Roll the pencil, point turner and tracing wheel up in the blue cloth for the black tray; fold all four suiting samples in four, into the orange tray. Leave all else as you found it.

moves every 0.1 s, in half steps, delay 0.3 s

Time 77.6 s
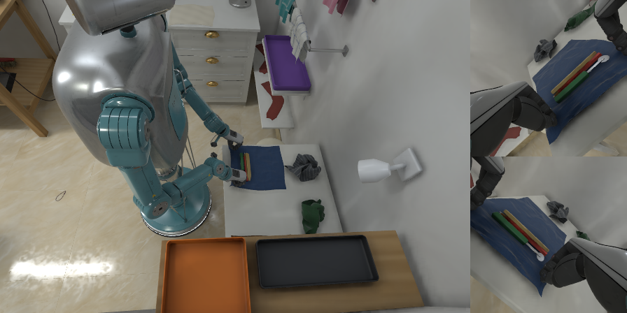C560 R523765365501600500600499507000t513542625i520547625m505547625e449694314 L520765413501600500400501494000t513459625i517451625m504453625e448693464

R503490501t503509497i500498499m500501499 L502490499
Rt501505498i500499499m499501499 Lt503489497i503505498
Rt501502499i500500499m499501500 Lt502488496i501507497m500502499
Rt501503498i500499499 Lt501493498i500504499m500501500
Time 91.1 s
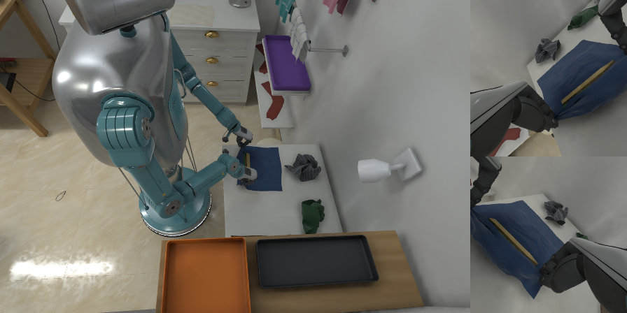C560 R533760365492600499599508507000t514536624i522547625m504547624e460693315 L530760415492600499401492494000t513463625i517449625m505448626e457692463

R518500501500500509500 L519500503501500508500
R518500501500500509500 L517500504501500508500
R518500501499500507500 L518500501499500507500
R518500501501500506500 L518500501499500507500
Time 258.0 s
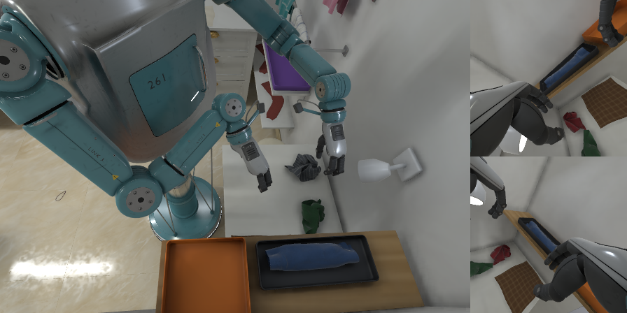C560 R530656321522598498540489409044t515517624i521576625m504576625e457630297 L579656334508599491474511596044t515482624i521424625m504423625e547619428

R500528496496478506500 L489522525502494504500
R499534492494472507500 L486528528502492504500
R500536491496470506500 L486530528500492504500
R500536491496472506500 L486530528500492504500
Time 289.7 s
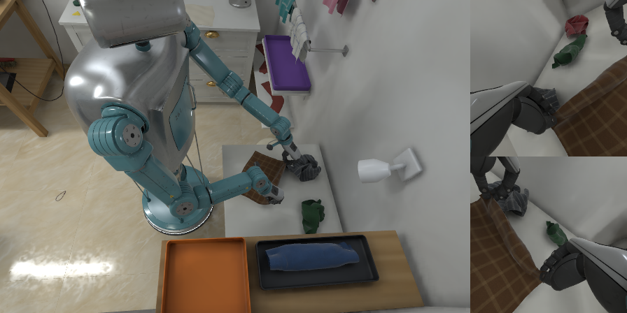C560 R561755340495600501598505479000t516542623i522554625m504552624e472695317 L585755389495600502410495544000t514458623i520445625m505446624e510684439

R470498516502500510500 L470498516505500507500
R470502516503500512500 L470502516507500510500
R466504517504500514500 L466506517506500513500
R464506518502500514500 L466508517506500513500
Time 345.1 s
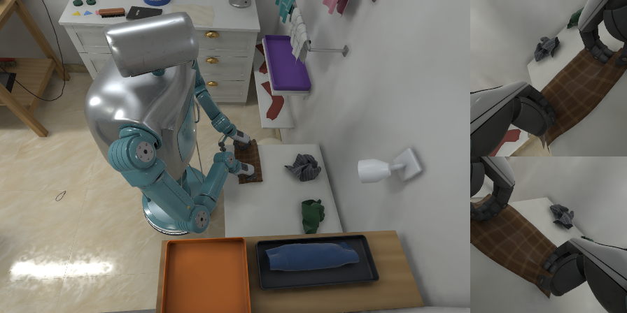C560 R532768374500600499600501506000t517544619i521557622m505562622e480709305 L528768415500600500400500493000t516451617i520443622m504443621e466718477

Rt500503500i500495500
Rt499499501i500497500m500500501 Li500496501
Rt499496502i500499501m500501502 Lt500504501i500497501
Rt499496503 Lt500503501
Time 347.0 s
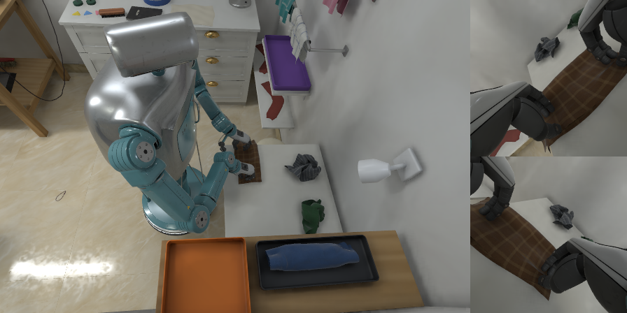C560 R532767374499600500600501506009t515535624i521559625m504559625e480709305 L528767415500600500400500493026t515475625i521434625m504434625e466718477

R499476498 L500478504
R500466500 L499466507
R500462500t500498500 L499460507
R500464500 L499464507
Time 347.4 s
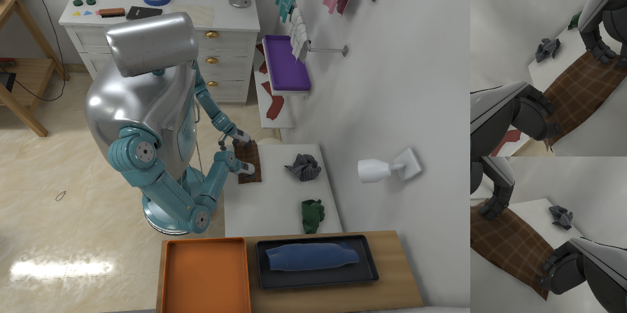C560 R532765374499600500600501506019t515530624i521564625m504564625e481708304 L528765415500600500400500493024t515473625i521434625m504434625e466718478

R500478500 L500478504
R500492500
hold
hold
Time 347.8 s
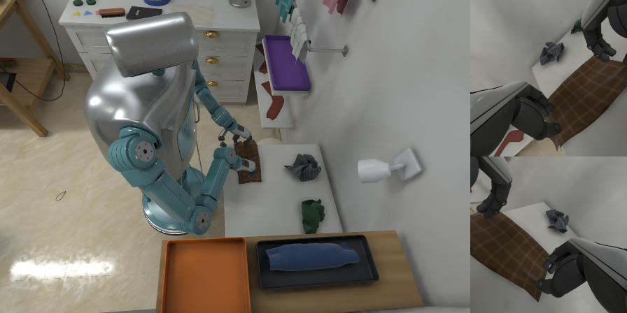C560 R532757374500600500600500506023t515528624i521566625m504566625e482707303 L528757417501600500400501493024t515473625i521434625m504434625e467717479

hold
Re485512506
Re467526515
Re455534522
Re452534525
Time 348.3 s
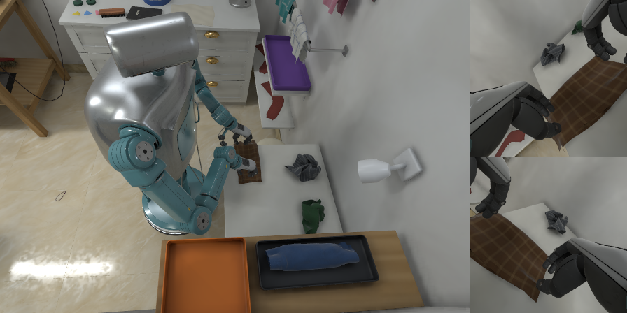C560 R532757374500600500600500506024t515528624i521566625m504566625e481708304 L528757417500600500400500493024t515473625i521434625m504434625e467717479

Re458530525
hold
hold
hold
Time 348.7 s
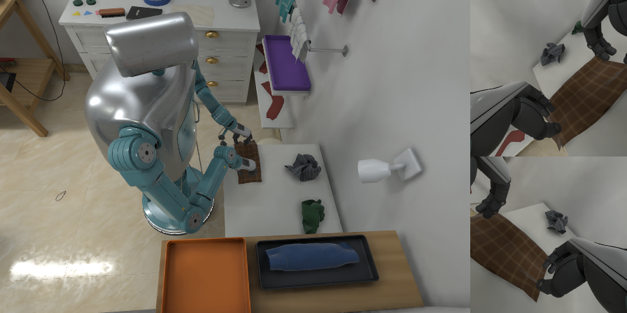C560 R532757374499600500600501506024t515528624i521566625m504566625e472714308 L528757417500600500400500493024t515473625i521434625m504434625e467717479

hold
R502500490500498500500t500496500i500504500m500504500 L502500505495512493500t500503500i500497500m500496500
R503500481t500495500i500505500m500505500 L502502510491524489500t500509500i500491500m500491500
R504500479500496500500 L501502513487528486500t500514500i500486500m500486500
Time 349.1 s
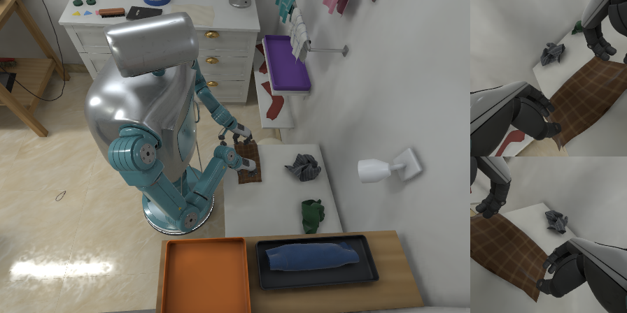C560 R532757374499600500600501507024t515528624i521566625m504566625e471715309 L528757417501600500400501494024t515473625i521434625m504434625e467717479

R502500479 L502502510487528486500t500517500i500483500m500483500
R504500479500496500500 L502502510487528486500t500515500i500485500m500485500
R505500481 L501502513487528486500
R504500479500496500500 L501502513487528486500
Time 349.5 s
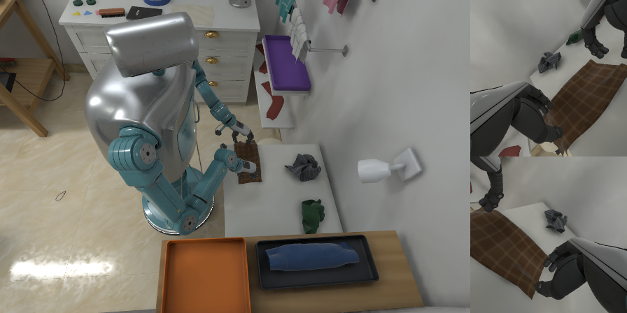C560 R533757370499600500600501509033t515523624i521571625m504571625e470714305 L529757419509599491401510512050t515485625i521420626m504420625e465711491

R502500479 L503502512487528486500
R504500479500498500500 L503502512487530486500
R504500479500496500500 L503504512487530486500
R504500479 L503502512485528487500
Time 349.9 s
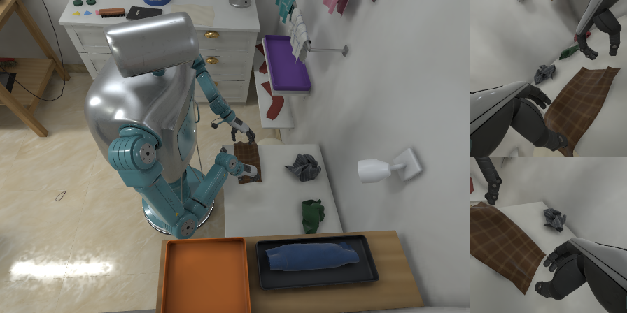C560 R533757366500600500599500511033t515523624i521571625m504571625e470713301 L529757421516597480407522530069t515495625i521411626m504411625e465702502

R502500479502496499500 L503502512487528486500
R502500479 L503502512487528486500
R504500479500496500500 L503504512487528486500
R504500479 L503504512488528488500
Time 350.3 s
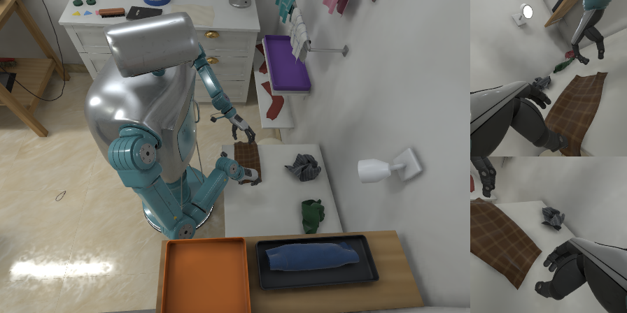C560 R534757361500600500599500514033t515523624i521571625m504571625e469711297 L530758423520592468418534546070t515495625i521411626m504411625e465696508

R505500481500496500500 L505502511488530488500
R504500479 L505502511487530486500
R504500479500496500500 L503504512487528486500
R502500479 L503504512487528486500e498516486
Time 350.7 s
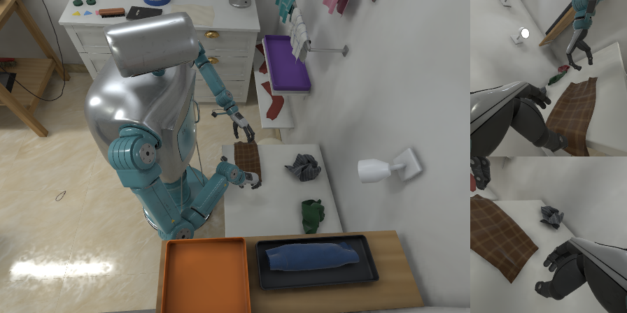C560 R535757357500600500599500516033t515523624i521571625m504571625e468709293 L531758425521587455433546558070t515495625i521411626m504411625e465694509

R502500479500498500500 L505502511487528486500
R502500479500496500500 L504502509487528486500
R504500479 L504502509487528486500
R505500481500496500500 L505504511488528488500
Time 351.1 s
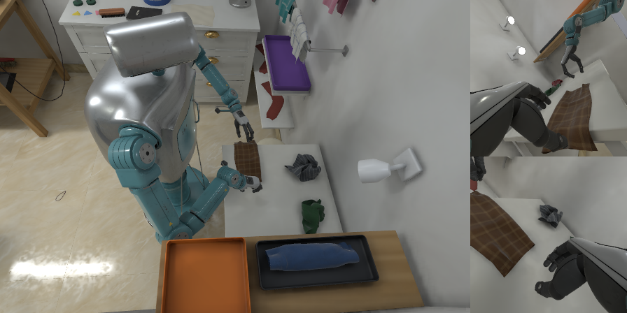C560 R535757353500600500598500518033t515523624i521571625m504571625e467707289 L532759427519580443452558566070t515495625i521411626m504411625e465697506

R504500479 L505504511488530488500
R504500479500496500500 L507504510487530486500
R504500479 L507504510487528486500
R504500479500496500500 L505504511488528488500
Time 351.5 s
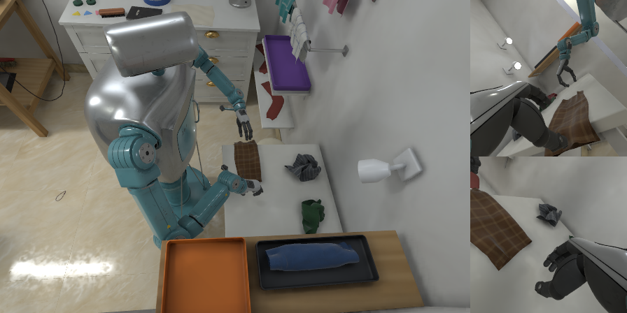C560 R536757348500600500598500521033t515523624i521571625m504571625e466705286 L532759429514573433472568568070t515495625i521411626m504411625e470700503

R503500481 L504504509488528488500
R502500486 L504518505492518492500
L504532498
R500500500 L502540495
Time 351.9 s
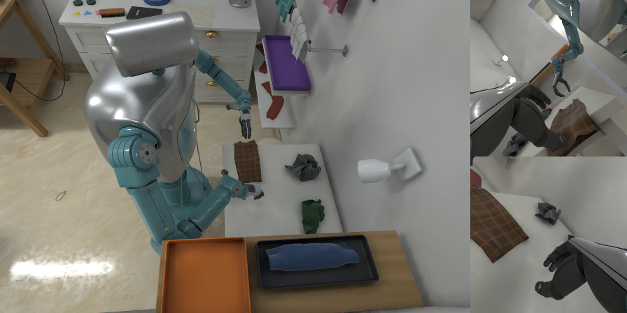C560 R537757344500600500597500524033t515523624i521571625m504571625e465703283 L533760431506565424493576565070t515495625i521411626m504411625e479704497

L505542496
L505544498
L505540498
L503524497
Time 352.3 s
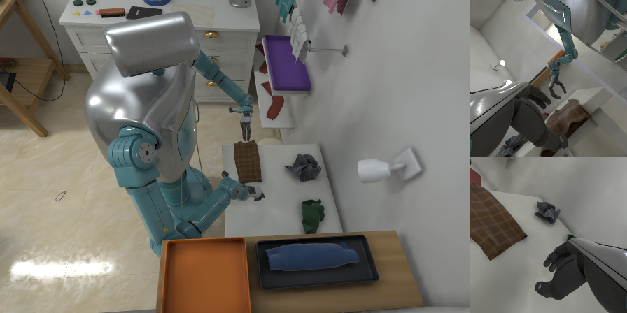C560 R537757343500600500597500524033t515523624i521571625m504571625e465702282 L534767430505564423496577564070t515495625i521411626m504411625e484708489

hold
L498502501
hold
hold
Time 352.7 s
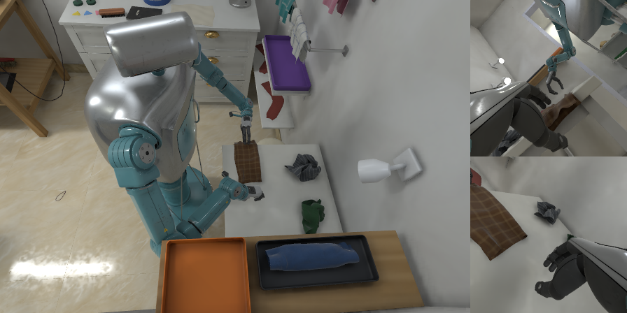C560 R537757343500600500597500523033t515523624i521571625m504571625e465702282 L535773430505564423496577564070t515495625i521411626m504411625e488710484

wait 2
L502500484
L503500468
L504498459
L504498459
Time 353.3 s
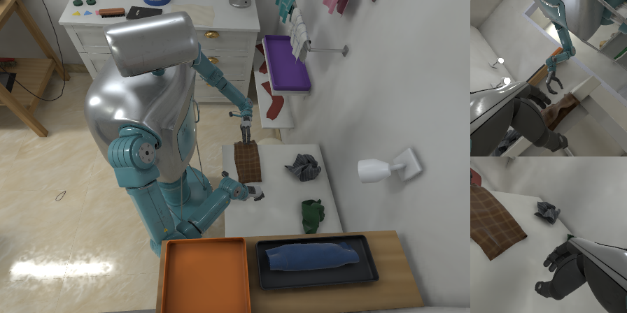C560 R537757343500600500597500524033t515523624i521571625m504571625e465702282 L535773430505564423496577564070t515495625i521411626m504411625e487711483

L504500459
L504498463
L503492481
L498486501
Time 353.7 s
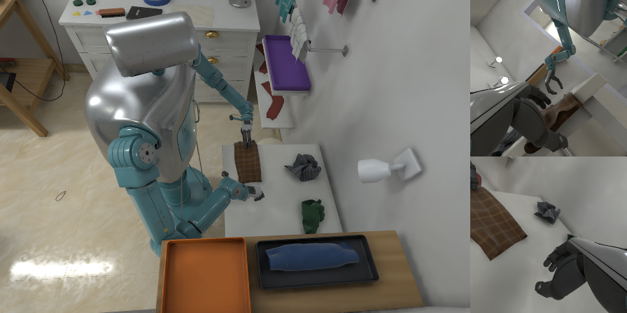C560 R537757343500600500597500524033t515523624i521571625m504571625e465702282 L535773421505564423496577564070t515495625i521411626m504411625e487712481

L499484512
L499484513
L501480508
L502478504
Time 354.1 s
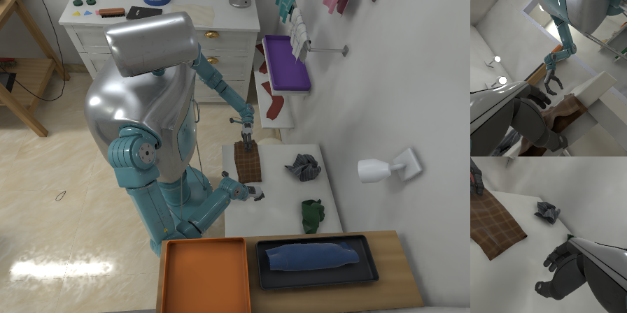C560 R537757343500600500597500524033t515523624i521571625m504571625e465702282 L535771418505564423496577564070t515495625i521411626m504411625e486711483

L500476500
L500476500t500500499
L499476498
L498478501
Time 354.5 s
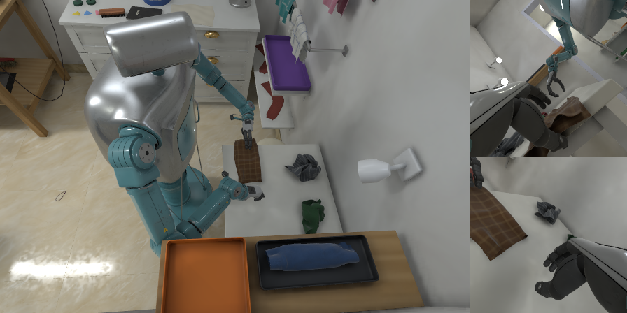C560 R537757343500600500597500524033t515523624i521571625m504571625e465702282 L536767420505564423496577564070t515496625i521411626m504411625e484710487

L498486501
hold
hold
hold
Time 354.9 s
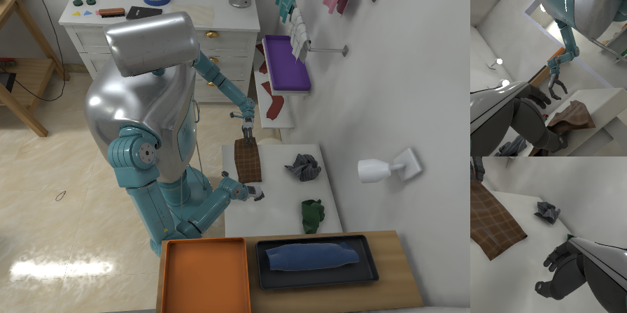C560 R537757343500600500597500524033t515523624i521571625m504571625e465702282 L535762420505564423496577564070t515496624i521411626m504411625e483708490

L500502500t500494501i500503500m500504500
L501504502t500493500i500504500m500505500
L500506504t500494500i500504500m500505500
L500504504t500496500i500504500m500505500
L500504504t500496500i500505500m500505500
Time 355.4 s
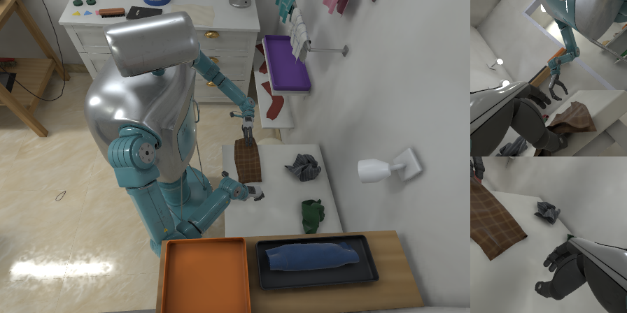C560 R537757343500600500597500524033t515523624i521571625m504571625e465702282 L535762420505564423496577564066t515493624i521412626m504412625e483708490

L500506504t500496500m500505500
L500506504t500496500i500505500m500505500
L500504504t500496500i500505500m500505500
L500504504t500496500i500505500m500505500
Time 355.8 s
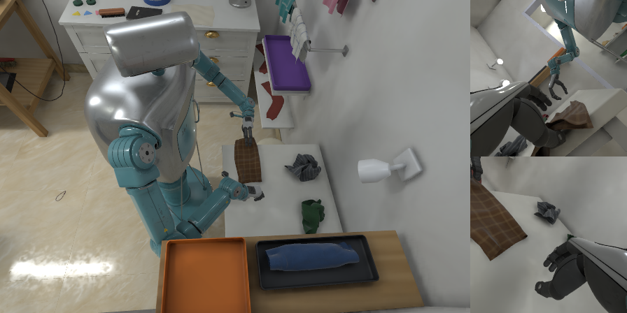C560 R537757343500600500597500524033t515523624i521571625m504571625e465702282 L535763421505564423496577564053t515487624i521418626m504419625e483708490

L500506504t500496500i500505500m500505500
L500506504t500496500i500505500m500505500
L499504503t500496500i500506500m500505500
L499504503t500496500i500506500m500505500
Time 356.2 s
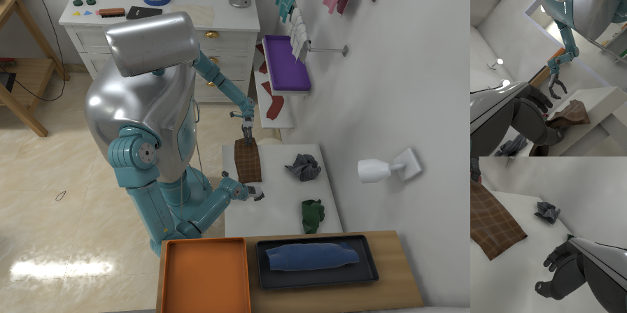C560 R537757343500600500597500524033t515523624i521571625m504571625e465702282 L535764422505564423496577564044t515483624i521423626m504425625e483708489

L500504504t500496500i500506500m500505500
L500504504t500496500i500506500m500505500
L500504504t500496500i500506500m500505500
L500506504t500496500i500506500m500505500
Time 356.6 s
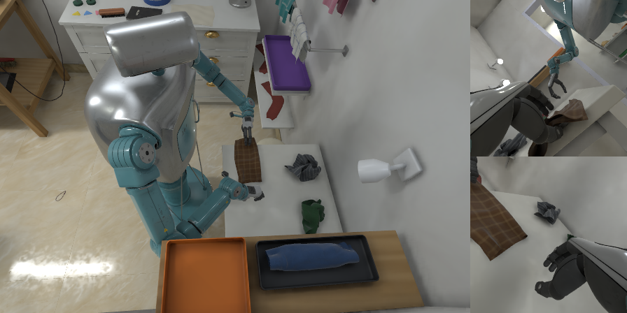C560 R537757343500600500597500524033t515523624i521571625m504571625e465702282 L535765423505564423496577564031t515478624i521431626m504432625e484709489

L500506504t500496500i500506500m500505500
L500504504t500496500i500506500m500505500
L500504504t500495500i500506500m500505500
L500504504t500495500i500506500m500505500
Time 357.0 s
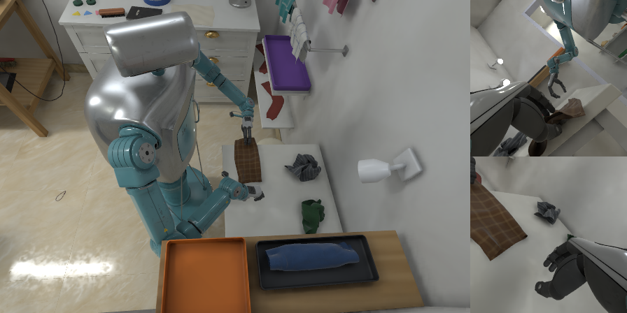C560 R537757343500600500597500524033t515523624i521571625m504571625e465702282 L535766424505564423496577564022t515474624i521438626m504437625e484709488

L500506504t500495500i500507500m500505500
L500506504t500495500i500507499m500505500
L500504504t500495500i500508498m500505500
Lt500495500m500505500
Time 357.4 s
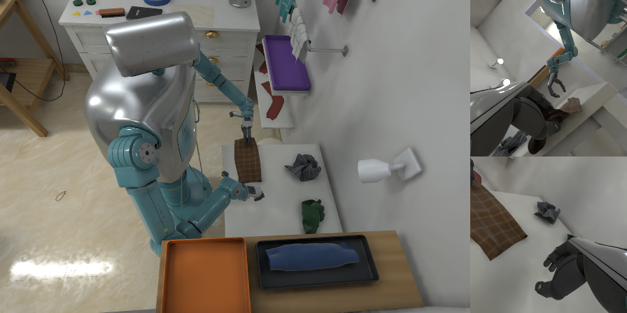C560 R537757343500600500597500524033t515523624i521571625m504571625e465702282 L535767425505564423496577564010t515469624i521445626m504443625e484709488

Lt500495500m500505500
Lt500494500m500505500
Lt500493499
Lt500496499i500502500m500502499
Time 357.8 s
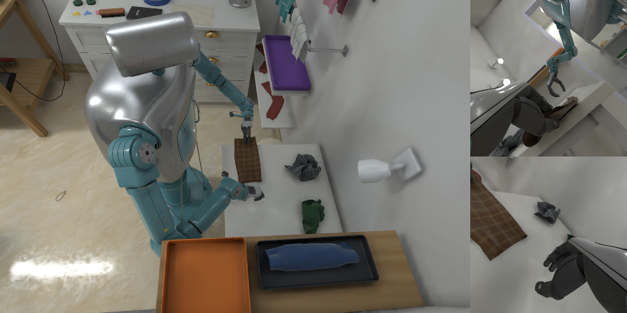C560 R537757343500600500597500524033t515523624i521571625m504571625e465702282 L535768425505564423496577564000t515465625i521451625m504449626e485709487

Lt501489497i499507498m500504498
Lt501483494i498511496m500506497
Lt502479492i498513494m501507496
Lt502479492
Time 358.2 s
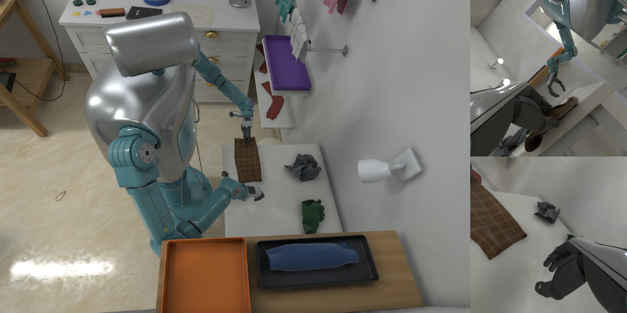C560 R537757343500600500597500524033t515523624i521571625m504571625e465702282 L535768425505564423496577564000t515463625i522450626m504452626e485709488

Li499514494
hold
L498502501
hold
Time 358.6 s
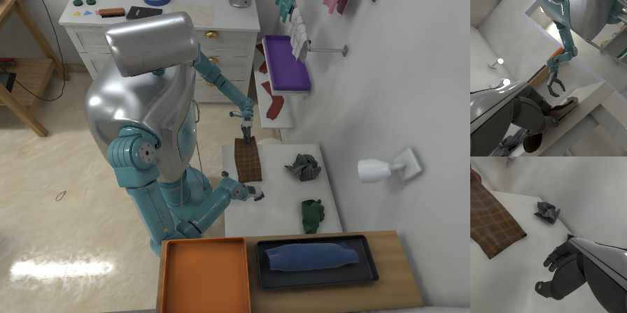C560 R537757343500600500597500524033t515523624i521571625m504571625e465702282 L535768425505564423496577564000t515462625i520450626m505452626e485709488

L500500500
hold
hold
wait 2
L500482496511500500500
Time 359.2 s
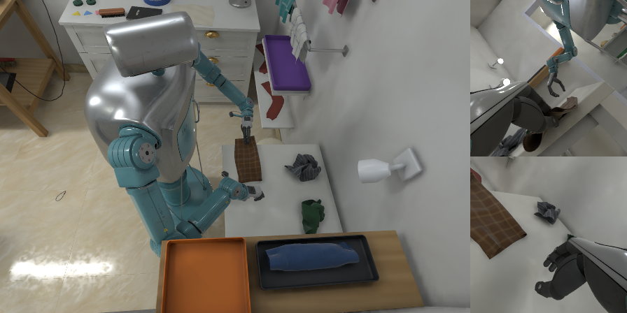C560 R537757343500600500597500524033t515523624i521571625m504571625e465702282 L535768425505564423496577564000t515462625i518450625m505452625e484709488

L501462493520500500500
L500452491525500502500
L500452489523500503500
L500458485522500501500
L501464482522500501500
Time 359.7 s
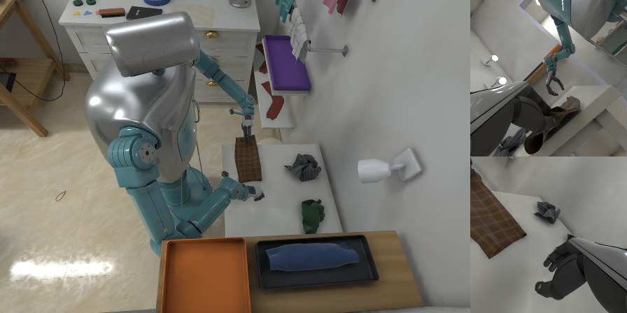C560 R537757343500600500597500524033t515523624i521571625m504571625e465702282 L535762424504573432495569573000t515462625i518449625m505452625e482704496

L501468482522500501500
L501470482522500501500
L500470480523500503500
L502470479523500503500e530468513
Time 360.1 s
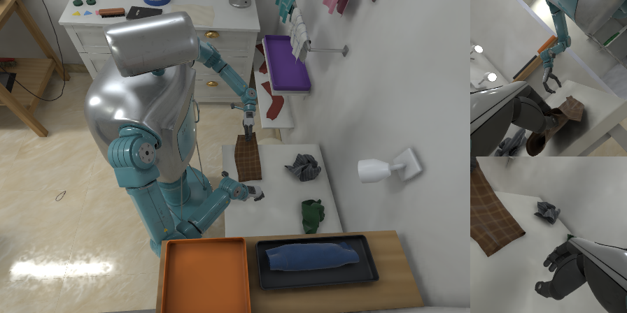C560 R537757343500600500597500523033t515523624i521571625m504571625e465702282 L535754422503583445494555583000t515462625i518449625m505452626e484695504

L502476475522500501500
L502482471522500501500
L503484468523500503500
L503486466523500503500
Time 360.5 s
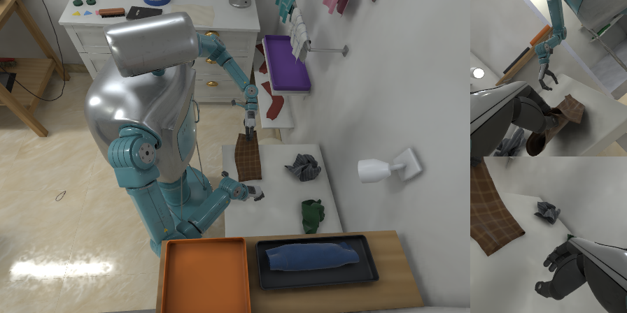C560 R537757343500600500597500524033t515523624i521571625m504571625e465703282 L535749418502592460494540591000t515462625i518449626m505452626e491688507

L502486464525500502500
L502488464525500502500
L502496460527500501500
L503504453529500502500
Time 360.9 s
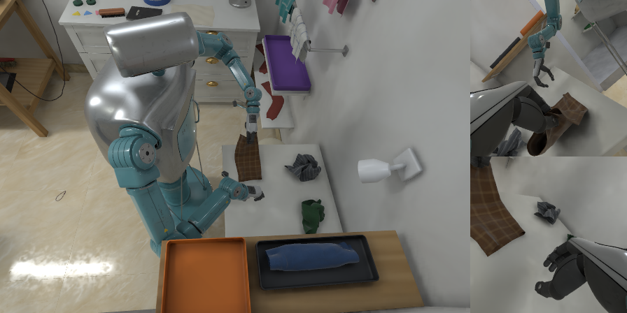C560 R537757343500600500597500523033t515523624i521571625m504571625e465702282 L536746411501597476494524597000t515462625i518449626m505452626e500685504

L503508448531500502500
L505506452529498500500
L502504471518498501500
hold
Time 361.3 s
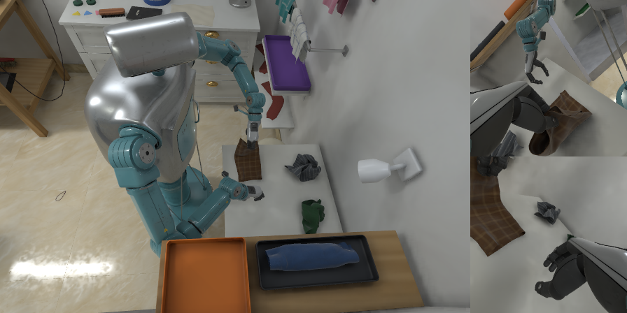C560 R537757343500600500597500523033t515523624i521571625m504571625e465702282 L536746402500600497494503600000t515462625i518449626m505452626e509689493

L500500500
hold
hold
hold
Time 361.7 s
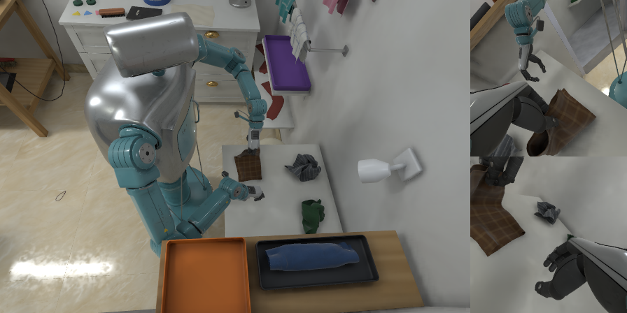C560 R537757343500600500597500524033t515523624i521571625m504571625e465702282 L537747399499600505493495600000t515462625i518449626m505452626e513691487

hold
hold
hold
hold
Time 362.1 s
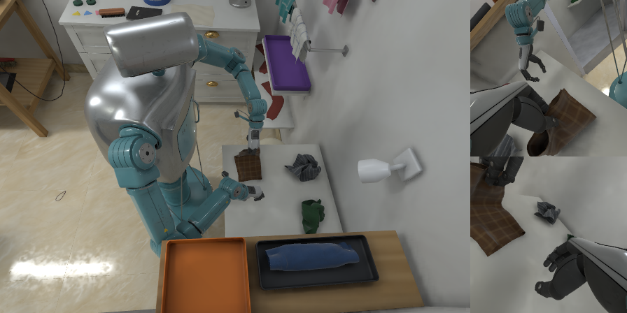C560 R537757343500600500597500524033t515523624i521571625m504571625e465702282 L537747399499600505493495600000t515462625i518449626m505452626e513690487

hold
hold
hold
hold
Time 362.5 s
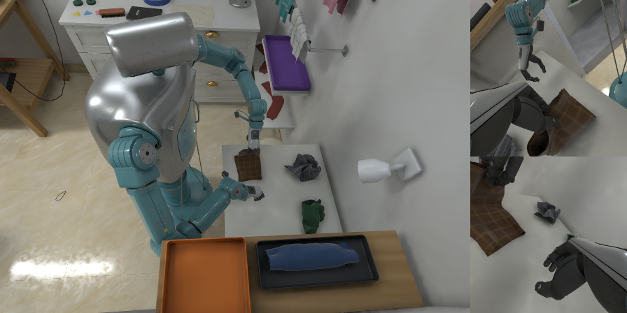C560 R537757343500600500597500524033t515523624i521571625m504571625e465702282 L537747399499600505493495600000t515462625i518449626m505452626e513691487

hold
L502508484509500500500
L501516467518498501500
L501520458522498501500
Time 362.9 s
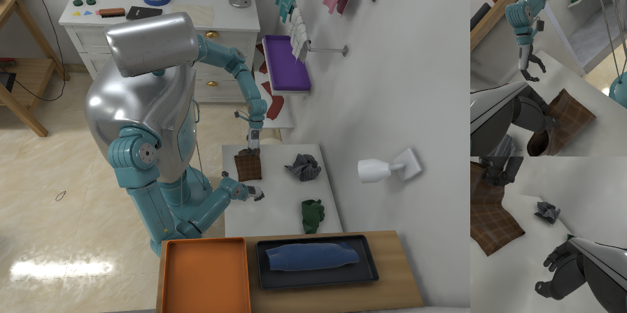C560 R537757343500600500597500523033t515523624i521571625m504571625e465702282 L537747399499600505493495600000t515462625i518449626m505452626e513691487

L505520461522498501500
L503522462521496502500
L505524461518496501500e511518432
L505526461518496501500e502524429
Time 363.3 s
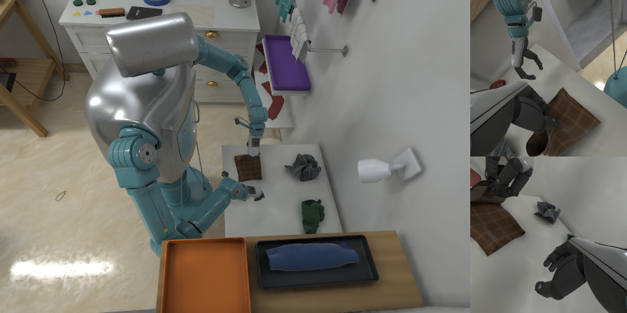C560 R537757343500600500597500523033t515523624i521571625m504571625e465702282 L537751391498598521492479597000t515462625i518449626m505452626e518693475

L504526463518496501500e495526428
L503524468518496501500e492522433
L503522472516496502500e496514441
L501524473513498501500
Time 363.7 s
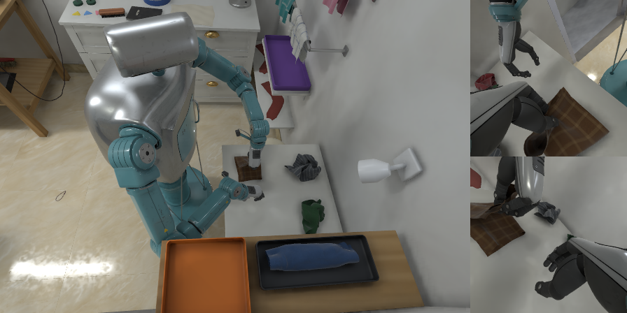C560 R537757343500600500597500523033t515523624i521571625m504571625e465702282 L538756385496595532489468594000t515462625i518449626m505452626e519698460

L502522475513498501500
L502524475512498501500
L505522476509496500500
L504514485
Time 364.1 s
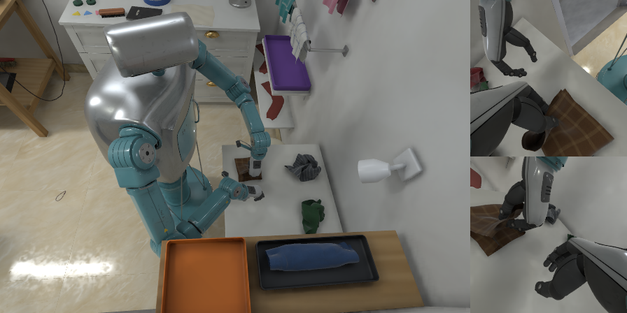C560 R537757343500600500597500523033t515523624i521571625m504571625e465702282 L538761379494590542488457590000t515462625i518449626m505452626e518700448

L502504495502498499500
hold
hold
hold
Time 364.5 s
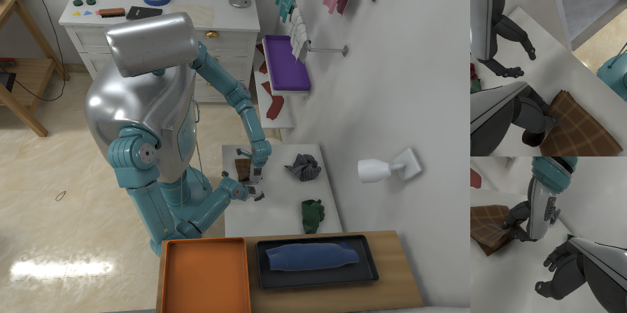C560 R537757343500600500597500524033t515523624i521571625m504571625e465702282 L539764376492588546486453587000t515462625i518449626m505452626e518700442

Lt501485494i502511496m499503498
L498498501t500500498i503497500m499489500
Lt500516499i503480500m499478500
L499498503t499521500i502476499m500473501
Lt500521501i501477499m500482500
Lt500511500i500489499m500490499
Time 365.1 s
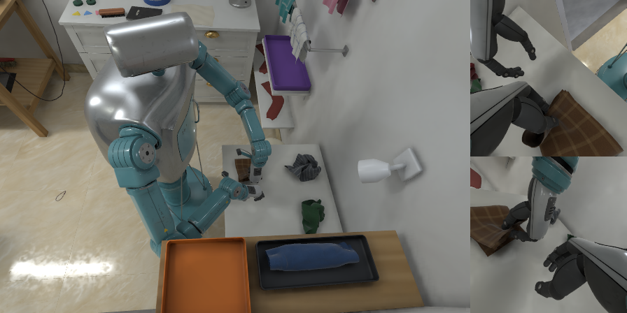C560 R537757343500600500597500524033t515523624i521571625m504571625e465702282 L539763376493588546486453587000t516462624i520447626m504448625e518699442

L500498500t500504500
Lm500498500
L500496500
hold
